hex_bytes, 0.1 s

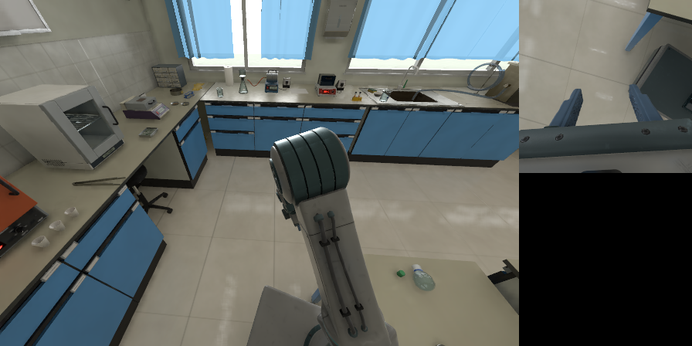R 164 667 423, 28 95 10, 28 2 -96, 64. Base. Camera 843, 0 67 74, 100 0 0

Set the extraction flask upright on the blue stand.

92888288278C8199716B5800800800
